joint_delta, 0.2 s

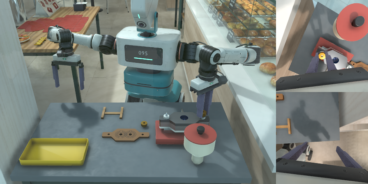R joints 146 80 -121 127 -73 98 -138, 344 -340 95, 14 1 -99, 8 -100 0, 128. L joints 119 61 -98 97 -74 106 -91, 438 346 123, 0 0 -100, 79 -62 0, 27. Torso joints 193. Base. Camera 1384 386 788, -81 -27 -52, -31 95 -3

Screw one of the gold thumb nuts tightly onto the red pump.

R499501499501499500500500 L482501523502493507224515 B500500500
